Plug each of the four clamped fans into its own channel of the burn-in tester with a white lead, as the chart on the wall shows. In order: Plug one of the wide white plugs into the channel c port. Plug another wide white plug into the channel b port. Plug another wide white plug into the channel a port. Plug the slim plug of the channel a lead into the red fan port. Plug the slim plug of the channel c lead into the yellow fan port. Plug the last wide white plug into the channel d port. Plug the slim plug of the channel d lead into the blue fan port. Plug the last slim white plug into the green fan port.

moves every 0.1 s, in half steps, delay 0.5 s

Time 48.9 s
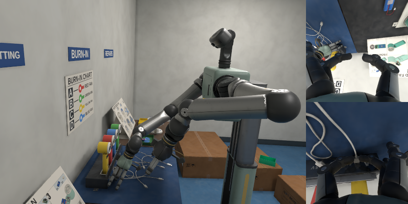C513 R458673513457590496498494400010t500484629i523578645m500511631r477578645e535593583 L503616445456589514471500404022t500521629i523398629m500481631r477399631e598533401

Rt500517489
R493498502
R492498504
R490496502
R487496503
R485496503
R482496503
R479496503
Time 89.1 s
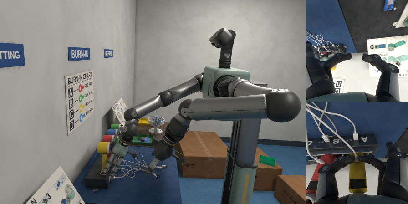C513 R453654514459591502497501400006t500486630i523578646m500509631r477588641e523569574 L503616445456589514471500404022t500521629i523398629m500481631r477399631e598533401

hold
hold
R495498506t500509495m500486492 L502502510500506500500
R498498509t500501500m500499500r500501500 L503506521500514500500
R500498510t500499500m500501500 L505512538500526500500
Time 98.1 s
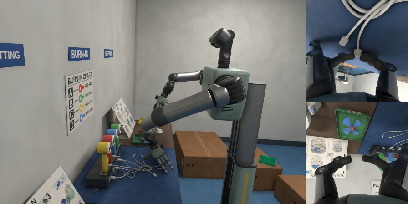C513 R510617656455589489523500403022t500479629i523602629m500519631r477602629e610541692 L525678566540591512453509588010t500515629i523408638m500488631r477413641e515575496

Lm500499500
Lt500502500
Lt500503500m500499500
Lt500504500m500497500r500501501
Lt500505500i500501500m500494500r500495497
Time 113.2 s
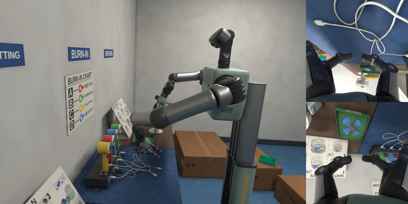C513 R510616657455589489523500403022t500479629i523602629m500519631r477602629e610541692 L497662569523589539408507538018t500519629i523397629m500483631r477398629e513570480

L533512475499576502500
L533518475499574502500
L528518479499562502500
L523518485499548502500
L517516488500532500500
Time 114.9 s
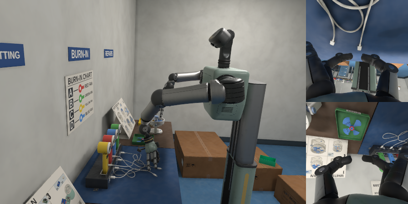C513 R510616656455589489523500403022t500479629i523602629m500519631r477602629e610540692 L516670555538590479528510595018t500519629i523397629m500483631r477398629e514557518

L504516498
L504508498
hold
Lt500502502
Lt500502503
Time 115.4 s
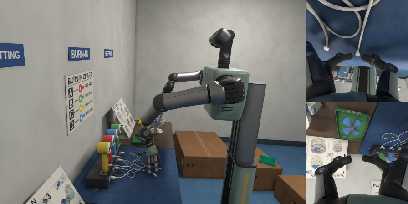C513 R510617657455589489523500403022t500479629i523602629m500519631r477602629e610541692 L518677555539590479528510595018t500519629i523397629m500483631r477398629e517564519

hold
Lt500503504
hold
hold
L499500494t500504504
L497498495t500501503m500502500
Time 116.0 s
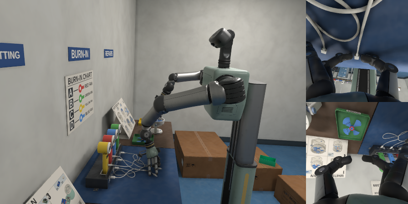C513 R510616656455589489523500403022t500479629i523602629m500519631r477602629e610541692 L518679555539590480528509595017t500517627i523397629m500483631r477398629e518566520

L498500496t500496501m500505500
L500504497t500495500
L501506496m500505500
Lt500496500m500505500
Lm500505500
Lt500500501m500502500
Lt500500499i500501501m500504497r500501501
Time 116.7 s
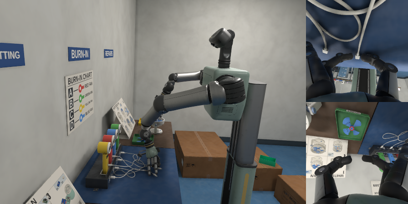C513 R510616656455589489523500403022t500479629i523602629m500519631r477602629e610541692 L517679555539590480528509595016t500518629i523397629m500484631r477398629e518565520

Lt500499499i500503503m500505497r500503503
L502502494t500498499i500505504m500506497r500504504
L502498494i500505504m500505498r500504504
L501496496r500504503
L503494497t500496499i500505504m500505498r500503502
Lt500495498i500506505m500506497r500504503
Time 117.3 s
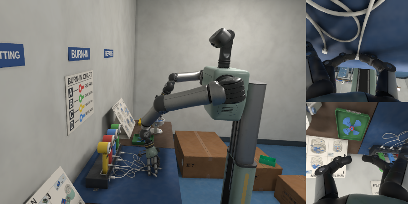C513 R510616656455589489523500403022t500479629i523602629m500519631r477602629e610541692 L517679555538590480528509595007t500514628i523397629m500490631r477398629e518565520

Lt500497499i500506505m500504498r500507505
Lt500497498i500505504
Lt500496498i500504503m500506497r500506504
L503498500t500494497m500508496r500505503
L503492500t500493496m500510494
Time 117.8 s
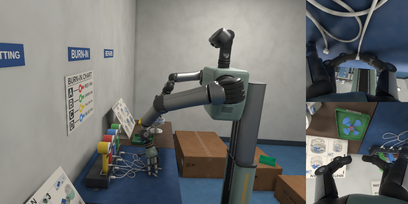C513 R510616656455589489523500403022t500479629i523602629m500519631r477602629e610541692 L517679555538590479528510595006t500515628i523403634m500491630r477404635e518565520

L501484498502498501500t500492496m500512493r500503502
L497472497502490501500m500513493r500503502
L493462496500482500500t500494497i500502501m500509495r500504502
L487450497501468498500i500502501r500502501
L480446499503452500500r500502501
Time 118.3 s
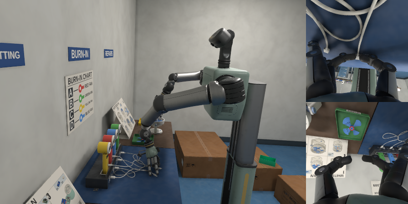C513 R510616656455589489523500403022t500479629i523602629m500519631r477602629e610541692 L517678555538590479528510595006t500514629i523406637m500490631r477412640e518565520

L473448498502438501500i500504502m500510494r500503501
L470454499500428500500i500505503m500509495
L466462500502422501500i500505503
L463470501502420501500i500505502r500503501
L462474502502418501500i500503501
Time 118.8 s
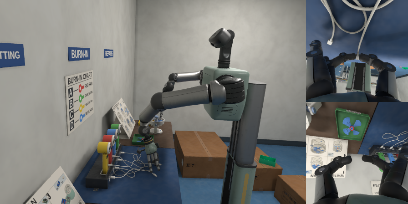C513 R510616657455589489523500403022t500479629i523602629m500519631r477602629e610541692 L515670555540590485514510598006t500514629i523411640m500491631r477417643e513560512

L462478502502418501500i500503501
L461482504502418501500t500493496i500504502m500510494
L459486505502418501500t500492495m500512493
L461488504500418503500t500491494m500514491
L458488504500418503500t500490493m500515490
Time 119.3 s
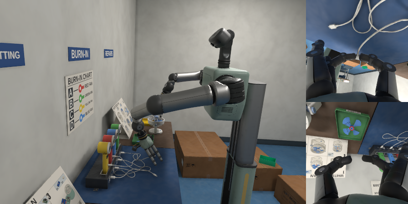C513 R510616656455589489523500403022t500479629i523602629m500519631r477602629e610541692 L506659556539591515448509585006t500514629i523417643m500491631r477420644e509560487

L457490506500420503500t500489493m500517489
L455492507499418502500t500488492m500518488
L454492509499416502500
L454494509499418502500
L448496509499418502500
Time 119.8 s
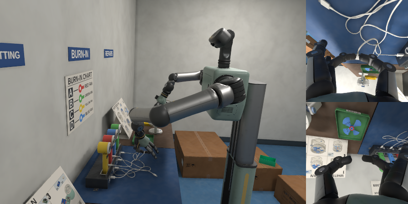C513 R510616656455589489523500403022t500479629i523602629m500519631r477602629e610541692 L494654558515591538403507523006t500514629i523422645m500491631r477422645e514566467

L446498510499418502500
L441498511499422502500
L441500511499428502500e489502574
L446502510499440502500
L454502509499454502500
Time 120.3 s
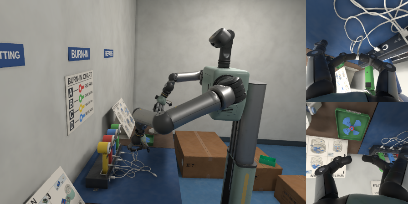C513 R510616656455589489523500403022t500479629i523602629m500519631r477602629e610541692 L480652561484592537415505448006t500514629i523422645m500491631r477422645e517573465

L466500506499470502500
L479500501499486502500
L490498497500494500500t500491494i500501500m500513492r500501501
L498498499500498500500t500494496m500508496
hold
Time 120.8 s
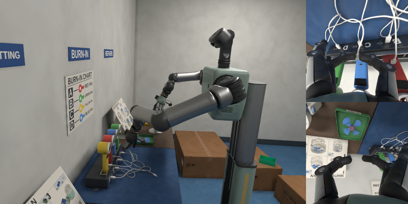C513 R510616657455589489523500403022t500479629i523602629m500519631r477602629e610541692 L463653564464592517468504405006t500514629i523422645m500491631r477422645e515575482

hold
hold
L497498495502502504500
L492498491503502505500
L492500494
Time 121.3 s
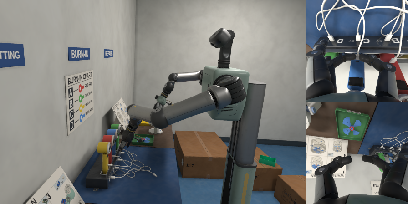C513 R510616656455589489523500403022t500479629i523602629m500519631r477602629e610541692 L457653564462592510483504402006t500514629i523423645m500491631r477422645e515575489

L490500500
L490498502
L493498502
L496498499500500503500i500499500m500510494r500499499
Lt500493496m500512493
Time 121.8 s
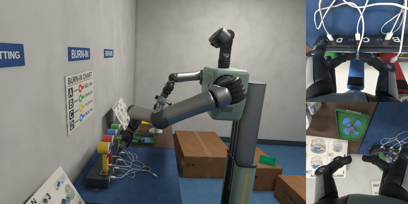C513 R510616657455589489523500403022t500479629i523602629m500519631r477602629e610541692 L456653564460591511482504402006t500514629i523423645m500490631r477423646e515575487

Lt500492496m500514491
Lt500491495m500516490
Lt500490494m500517488
Lt500489494m500519487
hold
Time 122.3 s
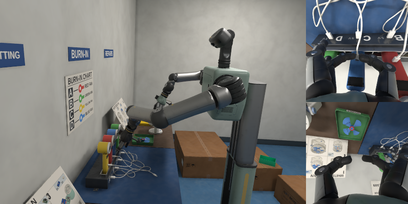C513 R510616657455589489523500403022t500479629i523602629m500519631r477602629e610541692 L454653565459591512481504402006t500513628i523423645m500490632r477423646e515575488

hold
L503498497
L508498496
L511500496t500491494m500517488r500501500
L511498496t500494497i500501500m500512492r500501501
Lt500495497m500510493
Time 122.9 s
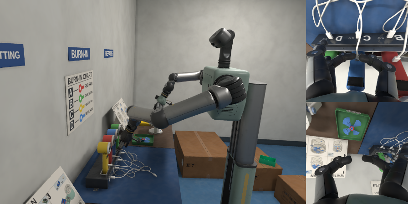C513 R510616656455589489523500403022t500479629i523602629m500519631r477602629e610541692 L454654565459590512481504402006t500513628i523422645m500490632r477422645e515575488

L504498498
Lt500495497m500510494
hold
hold
L501496498506500499500
